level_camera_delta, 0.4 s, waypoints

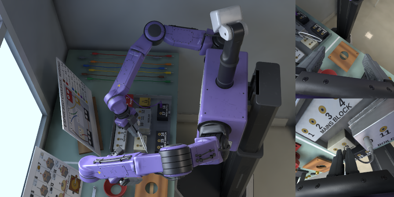R -106 1532 854, 37 89 -25, 56 0 83, 10. L -105 1375 606, 64 71 30, 42 0 -91, 94. Base. Camera 1624, -3 83 56, 100 3 0

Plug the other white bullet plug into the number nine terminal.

R500504500500500500490 L500500501500501500500 B500500501
